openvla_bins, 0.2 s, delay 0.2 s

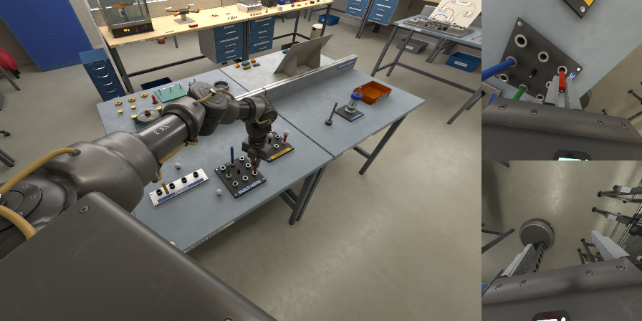R 603 303 271, 0 66 75, 85 39 -35, 110. L 63 15 890, 0 66 75, 85 40 -36, 12. Base. Head 32 49. Camera 777, 0 -66 -75

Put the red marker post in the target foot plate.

128 128 128 128 128 128 255 128 134 135 128 128 128 0 128 128 128 128 128
